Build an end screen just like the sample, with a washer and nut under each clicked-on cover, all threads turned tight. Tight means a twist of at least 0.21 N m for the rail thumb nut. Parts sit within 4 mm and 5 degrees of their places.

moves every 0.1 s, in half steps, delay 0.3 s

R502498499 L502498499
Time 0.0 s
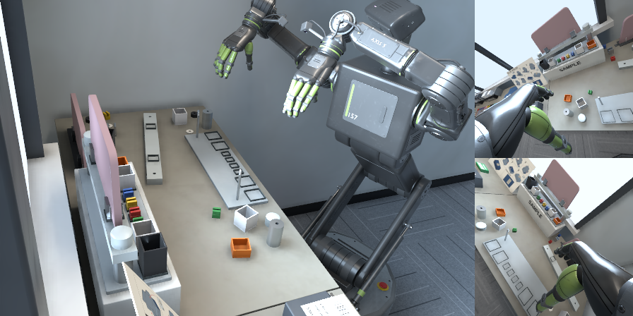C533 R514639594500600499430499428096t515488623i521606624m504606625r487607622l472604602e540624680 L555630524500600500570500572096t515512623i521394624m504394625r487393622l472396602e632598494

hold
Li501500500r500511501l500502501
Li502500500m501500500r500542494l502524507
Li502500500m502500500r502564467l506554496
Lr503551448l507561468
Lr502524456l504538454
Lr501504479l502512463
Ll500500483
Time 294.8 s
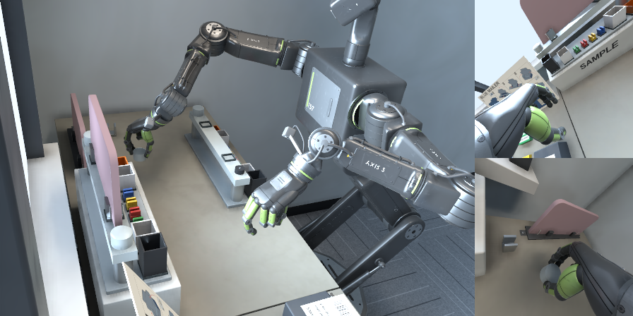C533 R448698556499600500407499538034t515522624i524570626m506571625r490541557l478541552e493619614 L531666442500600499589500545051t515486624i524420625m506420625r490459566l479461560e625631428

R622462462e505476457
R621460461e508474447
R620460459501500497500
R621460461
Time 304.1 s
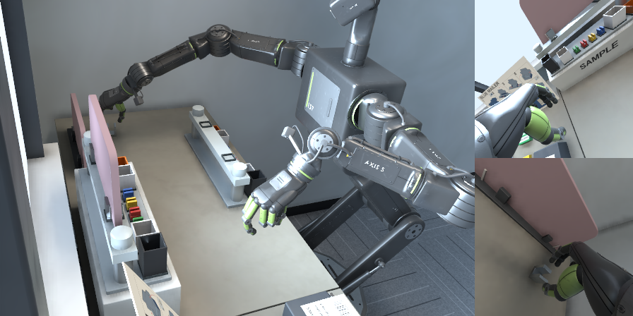C533 R406706616492596528404499473043t515517625i524576626m506576625r490540566l479539560e498632640 L531666442500600499589500545051t515486624i524420625m506420625r490459566l479461560e625631428

hold
R502498499
R503498498
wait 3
R501512502
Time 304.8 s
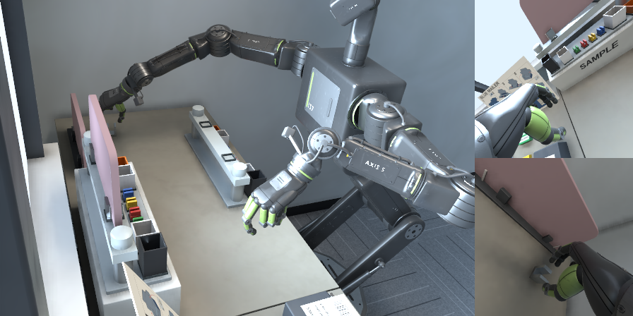C533 R407706616492596528404499473043t515517625i524576626m506576625r490540566l479539560e498632640 L531666442500600499589500545051t515486624i524420625m506420625r490459566l479461560e625631428

R501524502500502500500t500507500i500494500m500495500
R501530502
R500528500t500507500i500494500m500495500
R503518501t500506500i500494500m500495500
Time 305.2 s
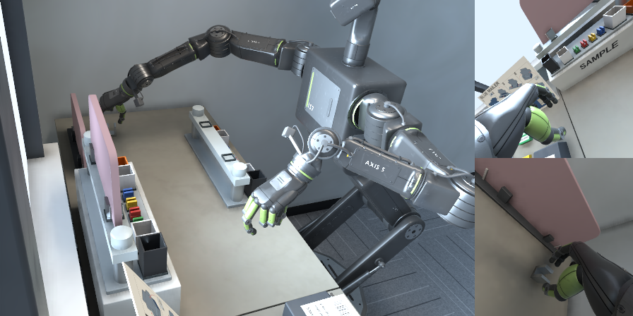C533 R407709616492596528403500474041t515519625i524575626m506575625r490540566l479539560e498633639 L531666442500600499589500545051t515486624i524420625m506420625r490459566l479461560e625631428

R503506501t500505500i500494500m500495500
Rt500500499i499499500m500498500
Rt500509498i499495499m500497499r500500499l500500499
Rt501518495i499492497m500494497r500500497l500500497
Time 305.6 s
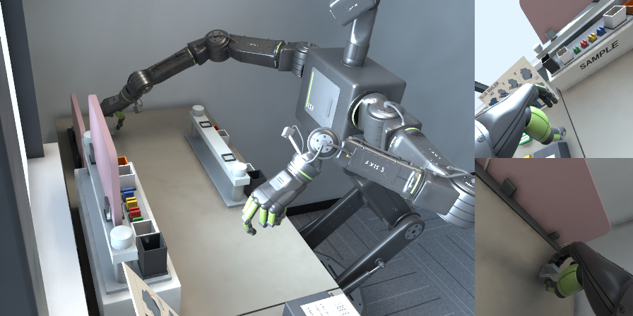C533 R406713616492596528403499474029t515525625i524569626m506570625r490540566l479539560e497636638 L531666442500600499589500545051t515486624i524420625m506420625r490459566l479461560e625631428

R501500502t502524493i499488496m500491496l501500497
Rr500500497
Rm499491497r500500497l501501498
R503494501l501500498
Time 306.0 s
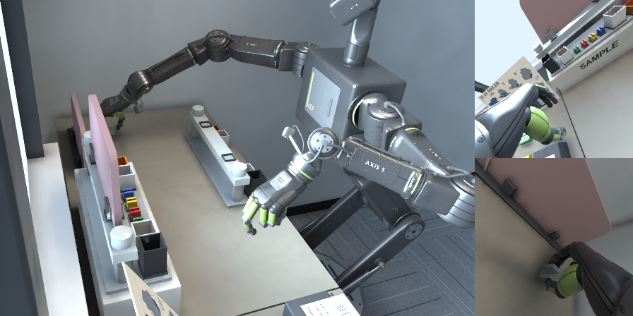C533 R407713616492596528403500474027t515526624i524568626m506568625r490540564l478539558e497636638 L531666442500600499589500545051t515486624i524420625m506420625r490459566l479461560e625631428

R511472496r500500497l500500498
R522448487r500500497l500500498e508460525
R555438467498498501500e520448542
R588442448500496500500t503522493r500501497l500501498e527448549
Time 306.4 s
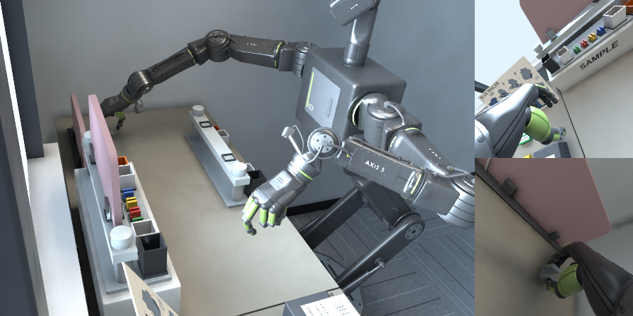C533 R407712616492596528403500474027t515526624i524567625m506568625r490540561l479540555e497636638 L531666442500600499589500545051t515486624i524420625m506420625r490459566l479461560e625631428

R607454437500496500500e526462543
R612460431500496500500e522472533
R615470432i498488497r500501499l500501499e515482521
R612468431499496498500e509484511
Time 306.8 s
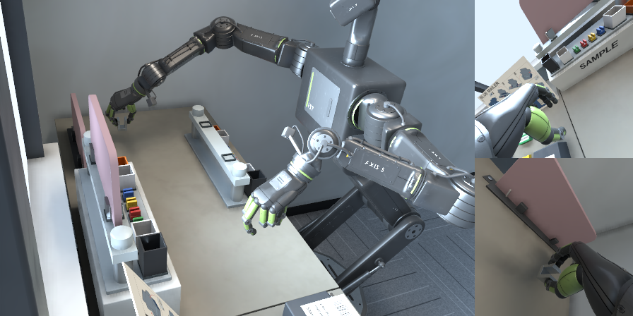C533 R423699605490596528404498472027t515526624i524568625m506568625r490541557l479540552e503624649 L531666442500600499589500545051t515486624i524420625m506420625r490459566l479461560e625631428

R612468431499496498500e503482501
R614468430501496497500r499501499l500501499e496480489
R614468430501496497500e488476472
R614468430502496499500
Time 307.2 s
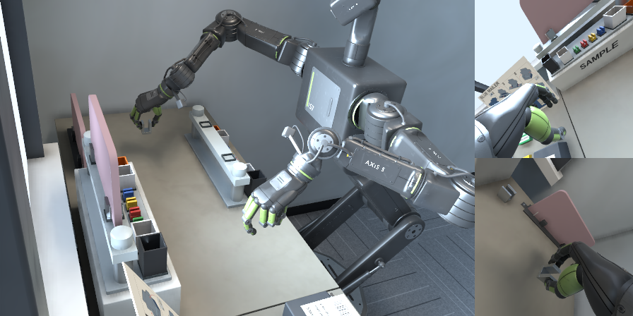C533 R447693591489596527405498469027t515527624i524568625m506568625r490542557l478541552e505620652 L531666442500600499589500545051t515486624i524420625m506420625r490459566l479461560e625631428

R615468432502496499500
R614468433499496498500
R612468431499496498500e473470419
R614470430501496497500e473464400
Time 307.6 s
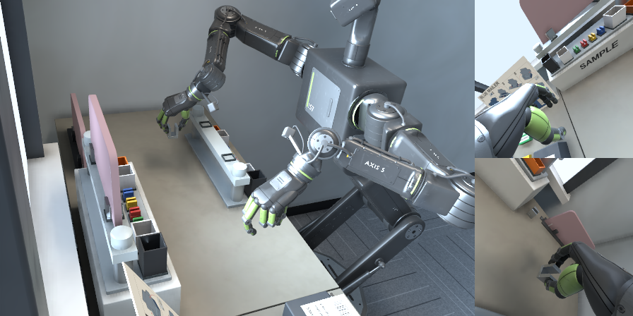C533 R472686576488595528406498466027t515527624i524568625m506568625r490542556l478542551e502616645 L531666442500600499589500545051t515486624i524420625m506420625r490459566l479461560e625631428

R612472431502496499500
R608476436502496499500
R591486446
R572502460499498498500
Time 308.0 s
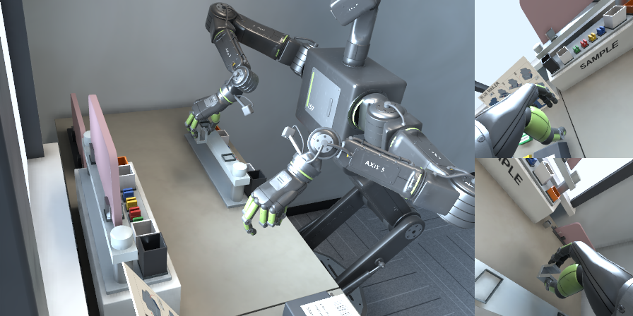C533 R496680561487596527407498463027t515527624i524568625m506568625r490542556l478542551e496609625 L531666442500600499589500545051t515486624i524420625m506420625r490459566l479461560e625631428

R547520474499498498500
R527532486e497516453
R511524496
R504508500
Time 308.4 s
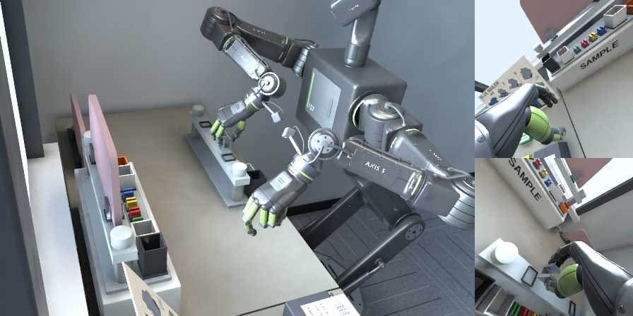C533 R511680551487596527408498461027t515527624i524568625m506568625r490542556l478542551e495610605 L531666442500600499589500545051t515486624i524420625m506420625r490459566l479461560e625631428

hold
hold
R501498502
hold
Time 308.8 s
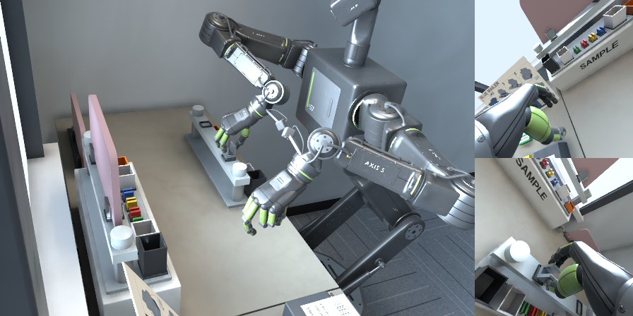C533 R513684550488596527408499462027t515527624i524568625m506568625r490542556l478542551e495611602 L531666442500600499589500545051t515486624i524420625m506420625r490459566l479461560e625631428

hold
R500500504
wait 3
R501508502500498500500
R502518503499496498500
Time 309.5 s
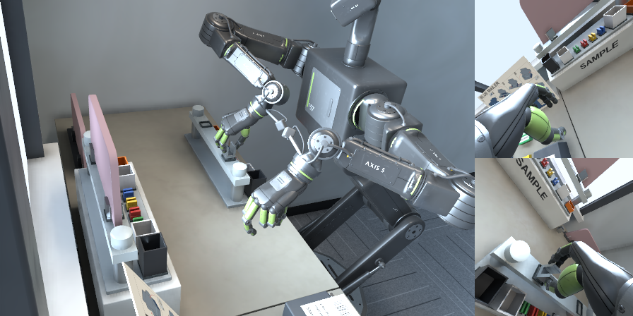C533 R513684551488596527408499461027t515527624i524568625m506568625r490542556l478542551e495611602 L531666442500600499589500545051t515486624i524420625m506420625r490459566l479461560e625631428

R502514503
R499508503
hold
hold
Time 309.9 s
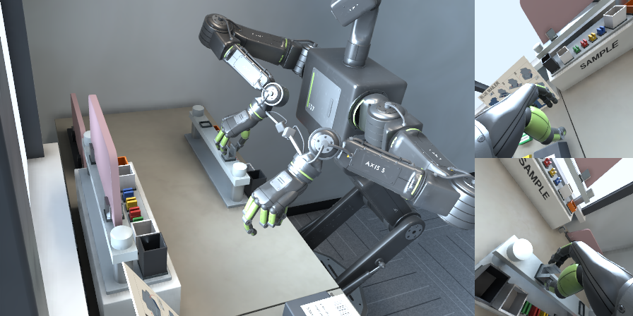C533 R513687551488596526408500460027t516527624i524568625m506568625r490542556l478542551e494613602 L531666442500600499589500545051t515486624i524420625m506420625r490459566l479461560e625631428

Rt500511498i499494499m500495499
Rt500499500i500499500m500499500
Rt500498500i500502500m500502500
Rt500496500i500504500m500504500
Rt500494500i500507500m500507500r500499502l500499501
Rr501497503l501498505
Ri500503500m500503500r500499506l500499503
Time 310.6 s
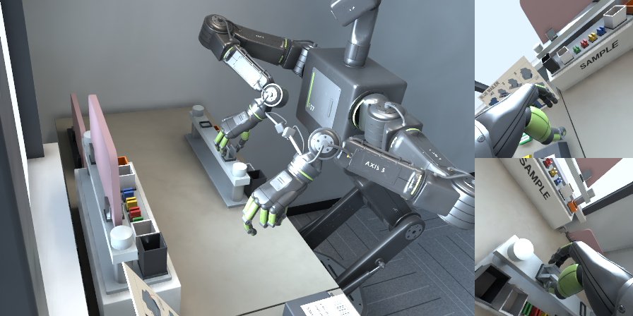C533 R513687551488596526408500460032t515523624i524570626m506570625r490542556l478542551e494613602 L531666442500600499589500545051t515486624i524420625m506420625r490459566l479461560e625631428

Rt500499500r500499504l501498505
R501484502r500500503l500500503
R501458502r500500502
R486440499497500499500r500500502l500500502
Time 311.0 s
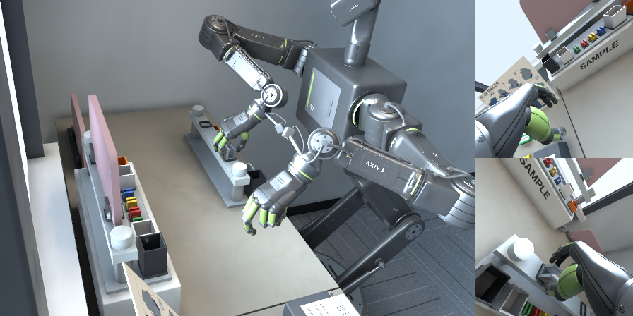C533 R513687551488596526408500460042t515518624i524575626m506575625r490540561l478540555e494613602 L531666442500600499589500545051t515486624i524420625m506420625r490459566l479461560e625631428

R455438494495500499500r500500502
R422460490488502495500t500499500m500501500r500500502e504486574
R398494484482502492500r500500502l501500501e499516580
R385518482476502491500r500500502e497540574
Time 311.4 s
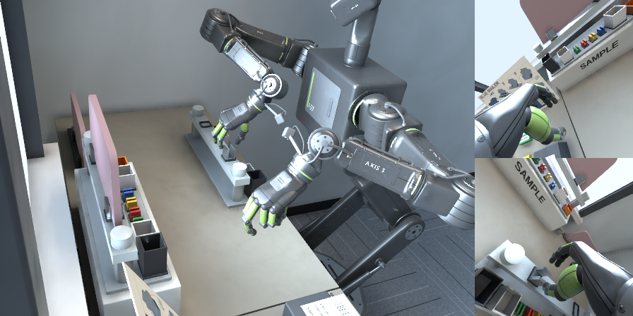C533 R508677550488596524408499460042t515518624i524575626m506575625r490540564l478540558e495608609 L531666442500600499589500545051t515486624i524420625m506420625r490459566l479461560e625631428

R382530482476500491500e498546559
R383532483477500493500l500499501e498546540
R385534482480502493500e496544525
R385534482480502493500e495544512
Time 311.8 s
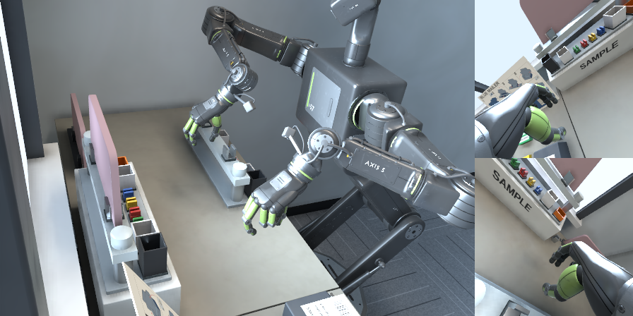C533 R485679545496599510408500461043t515518624i524575626m506576625r490540566l479540559e495614624 L531666442500600499589500545051t515486624i524420625m506420625r490459566l479461560e625631428

R385536482477502493500e495542499
R385536482477502493500e493542488
R384536481478502494500e491542473
R387534481477502493500
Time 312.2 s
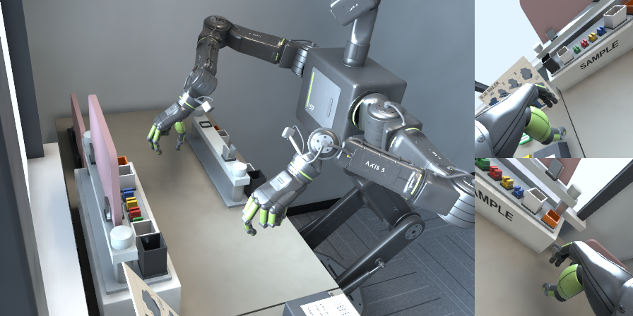C533 R463685541501600497407500462043t515518624i524575626m506576625r490540566l479539560e495620627 L531666442500600499589500545051t515486624i524420625m506420625r490459566l479461560e625631428

R391538481476502491500
R405540484478502494500
R427542487485502498500
R453542491
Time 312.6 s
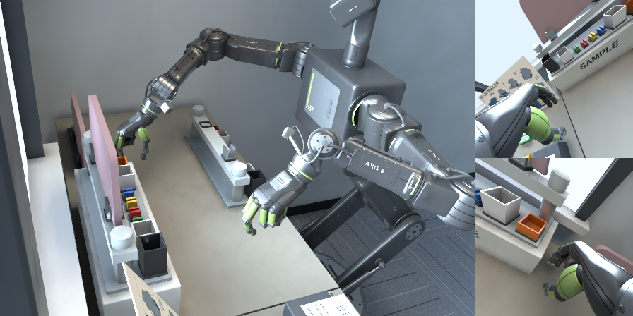C533 R438692536508598481407500463043t515518624i524575626m506576625r490540566l478539560e493629623 L531666442500600499589500545051t515486624i524420625m506420625r490459566l479461560e625632428

R474544492496500500500
R488536495
R496518498
R500504500
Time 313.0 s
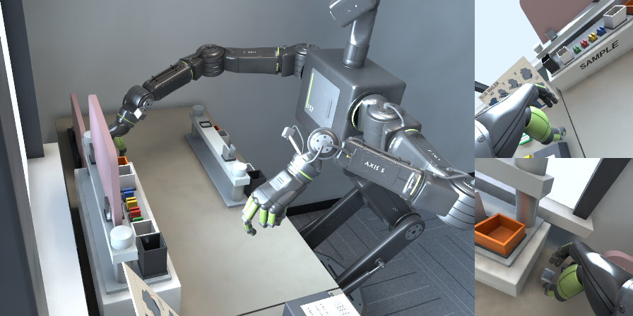C533 R424703533510596472407500464043t515518624i524575626m506576625r490540566l478539560e492642611 L531666442500600499589500545051t515486624i524420625m506420625r490459566l479461560e625632428

hold
hold
hold
R504512502e500502493
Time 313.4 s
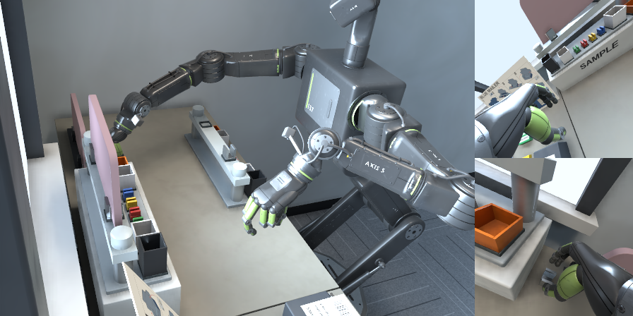C533 R423705533510595472407499464043t515518624i524575626m506576625r490540566l478539560e493644609 L531666442500600499589500545051t515486624i524420625m506420625r490459566l479461560e625632428

R502526503502498499500t500505500i500494500m500495500e505510488
R502534503e502518485
R501532502500500500500t500505500i500494500
R503516501t500504500i500494500m500496500
R501504502t500504500i500494500m500496500
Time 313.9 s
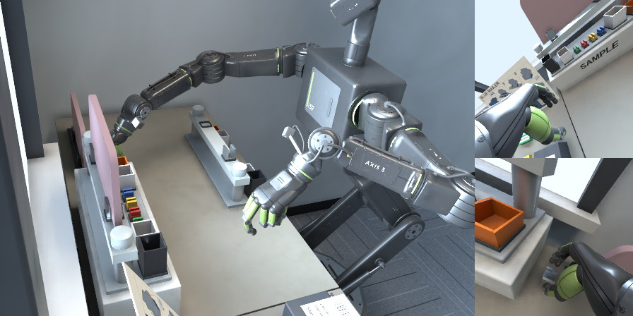C533 R423708533510596472407500463041t515518624i524574626m506575625r490540566l478539560e493644608 L531666442500600499589500545051t515486624i524420625m506420625r490459566l479461560e625631428

Rt500504500i500496500m500496501
R501500502t500499500i500499499m500496500
Rt500504499i499495499m500499500
Rt501513497i499491498m500496498r500501498l500501498
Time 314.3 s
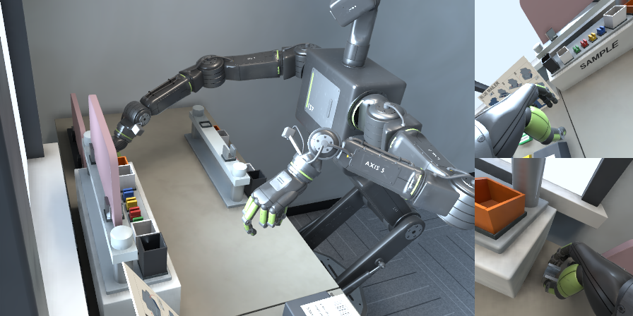C533 R423713533510596472407500463030t515523625i524567626m506569625r490540566l478539560e493647607 L531666442500600499589500545051t515486624i524420625m506420625r490459566l479461560e625631428

Rt502522494i498488497m500493497r500500497l501500497
Rt502524493i498488496m500491496l501501497
R503494505i498487496r500500497l501501497
R507474508r500500497
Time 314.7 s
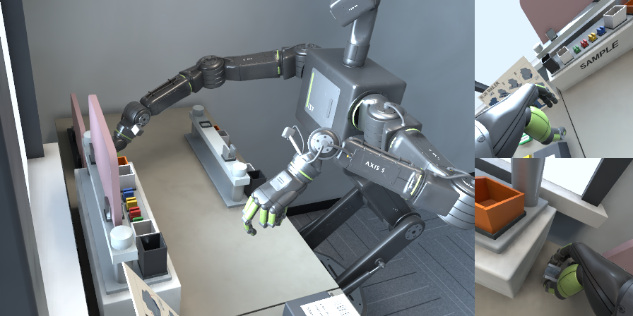C533 R423713533511596473407500463027t515524624i524565626m506567625r490540564l479539558e493647607 L531666442500600499589500545051t515486624i524420625m506420625r490459566l479461560e625631428

R514452515r500500497l500500498
R536440537r500500497l500500498
R560440562
R576448578500502500500r500501497l500501498e516454616
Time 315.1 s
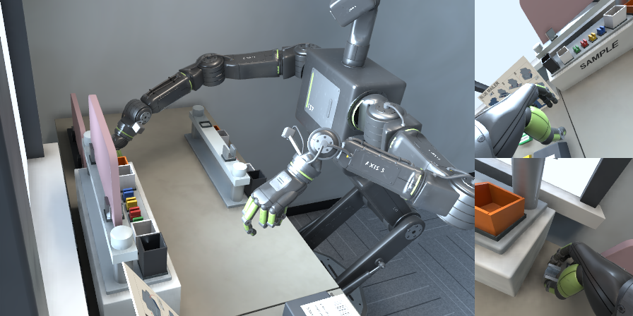C533 R424709534510596473407500463027t515524624i524565626m506567625r490540561l479540555e493644611 L531666442500600500589500545051t515486624i524420625m506420625r490459566l479461560e625631428

R584456583e529460615 Le497498499
R586462586499502498500e539468612
R585460584499502498500r500501499l500501498
R586466586
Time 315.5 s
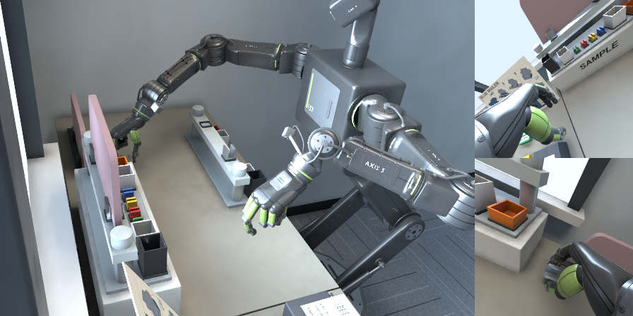C533 R439698549509596473406499465027t515524624i524565626m506567625r490541558l479541553e496635635 L531666442500600500589500545051t515486624i524420625m506420625r490459566l479461560e625632428

R585462584
R586464586499500498500t503523494r499501499
R586464586499502498500
R585462584
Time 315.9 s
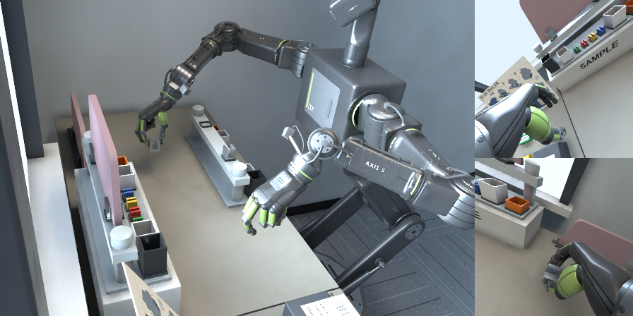C533 R456690567509596472406499466027t515524624i524565626m506567625r490542557l478542551e508631658 L531666442500600499589500545051t515486624i524420625m506420625r490459566l479461560e625631428

R585464584
R584466583502502499500
R580472580
R566484568
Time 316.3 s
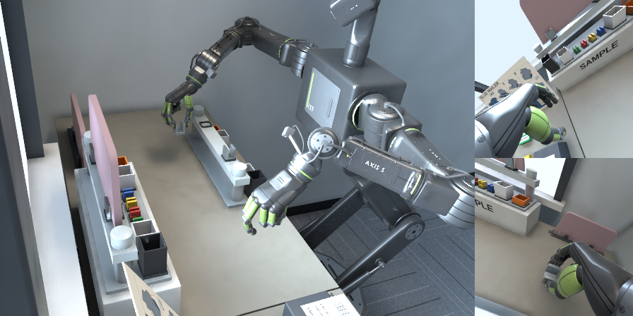C533 R474682586508596472406498467027t515525624i524565626m506567625r490542556l478542551e528631676 L531666442500600499589500545051t515486624i524420625m506420625r490459566l479461560e625631428

R551498551
R533516532
R518528519
R508524509
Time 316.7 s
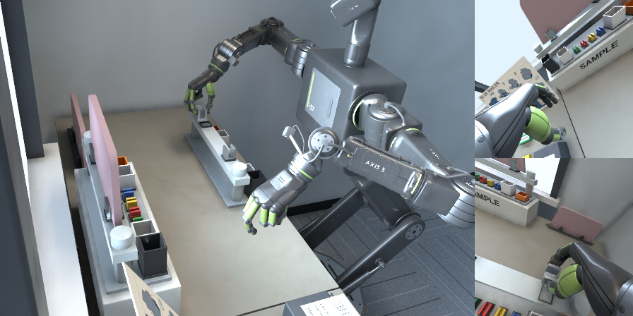C533 R489679600508596472405498468027t515525624i524565626m506567625r490542556l478542551e550633686 L531666442500600499589500545051t515486624i524420625m506420625r490459566l479461560e625631428

R502512503
hold
hold
hold
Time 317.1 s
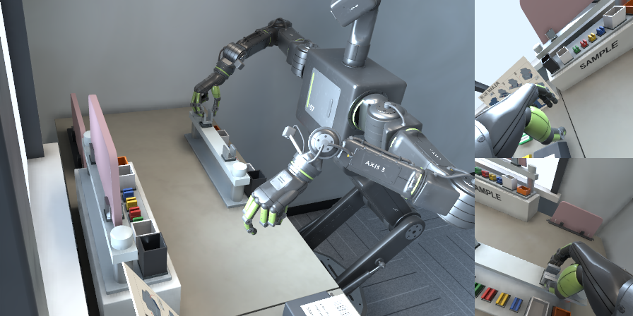C533 R492684603508596472405499468027t515525624i524565626m506567625r490542556l478542551e555633687 L531666442500600499589500545051t515486624i524420625m506420625r490459566l479461560e625631428

hold
hold
R499498498
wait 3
R497500499497502499500
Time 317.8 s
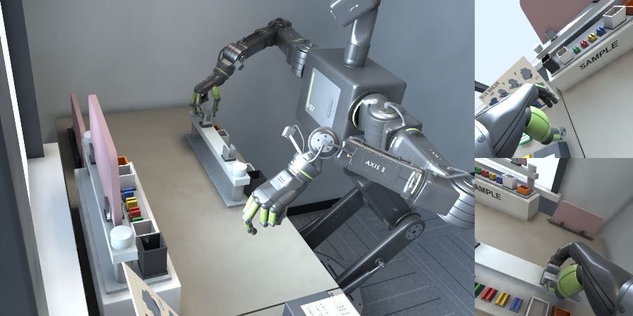C533 R492684603508596472405499468027t515525624i524565626m506567625r490542556l478542551e554633687 L531666442500600499589500545051t515486624i524420625m506420625r490459566l479461560e625631428

R496502500
R497510499498502501500
R500516500t504523493r500501499
R500512500
hold
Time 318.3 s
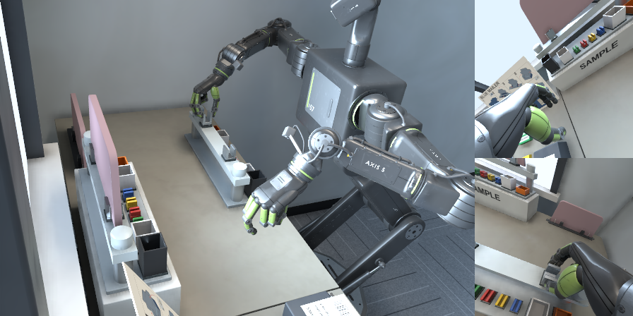C533 R491685602508595471405499469027t515525624i524565626m506567625r490542556l478542551e554633687 L531666442500600499589500545051t515486624i524420625m506420625r490459566l479461560e625631428

R500510500
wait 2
R500502500
R500498500
R501498497
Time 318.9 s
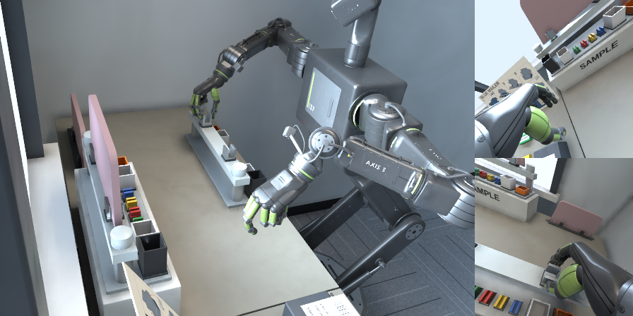C533 R491685602507595470405498469026t515525624i524565626m506567624r490543556l478542551e554633687 L531666442500600499589500545051t515486624i524420625m506420625r490459566l479461560e625631428

R504498495
R502500496
R502504499
R502508499
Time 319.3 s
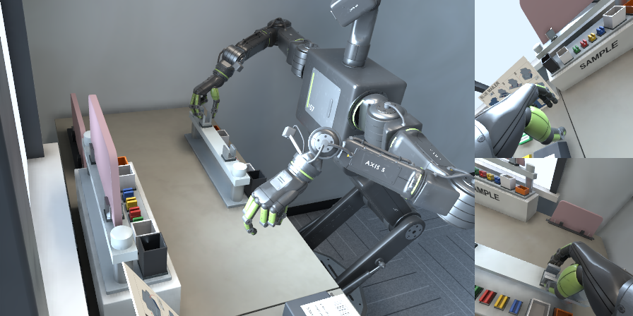C533 R491685602508595471405498469027t515525624i524565626m506567624r490543556l478542551e554633687 L531666442500600499589500545051t515486624i524420625m506420625r490459566l479461560e625631428

R500512500
R501512502
hold
hold
